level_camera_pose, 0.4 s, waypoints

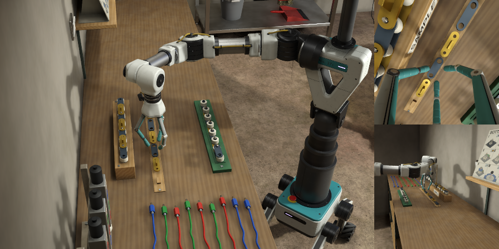R -119 1136 1352, 1 100 0, 99 -1 15, 42, tips 0 -27 199, 23 14 199, -23 13 199. Base. Camera 1185, 0 61 79, 100 0 0
R470784588501600500599499515042t500500500i500500500m500500500 B500500500

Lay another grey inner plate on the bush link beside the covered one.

R470792588500600500599500515042i499500500
